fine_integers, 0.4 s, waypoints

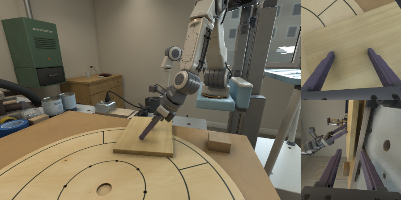R 545 249 941, -17 98 -8, 2 -8 -100, 43. L 531 501 954, 57 -4 -82, -7 -100 0, 79. Camera 349 981 1234, 32 -90 -29, -94 -33 -1
54527,24856,94089,-16508,-1450,1265,4281,53149,50117,95409,29770,-1049,9365,7878

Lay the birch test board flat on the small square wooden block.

54548,24868,94070,-16521,-1457,1268,4281,50854,45860,94613,29678,-2087,8719,8000
